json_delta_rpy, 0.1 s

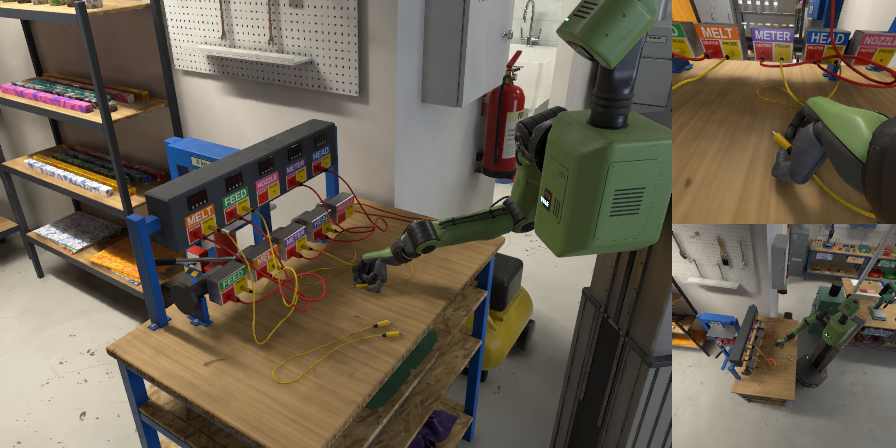R 434 -334 -3, 42 28 -86, 54 -84 -1, 11, tips 18 28 106, 17 65 108, 7 44 74, -10 40 66. Base. Camera 633 880 855, -9 -88 -47, -99 13 -3

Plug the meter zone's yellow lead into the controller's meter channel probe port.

{"arm": {"position": {"x": 0.3, "y": 6.8, "z": 0.1}, "rotation": {"roll": 0.0, "pitch": 0.2, "yaw": 0.6}, "grip": 0.12}}
